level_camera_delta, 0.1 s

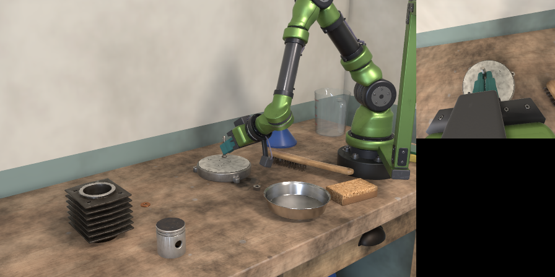R 45 433 1255, -54 57 61, 75 0 66, 7. Camera 509, -1 31 95, 100 2 0

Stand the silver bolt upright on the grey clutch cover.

R500508500500500500493
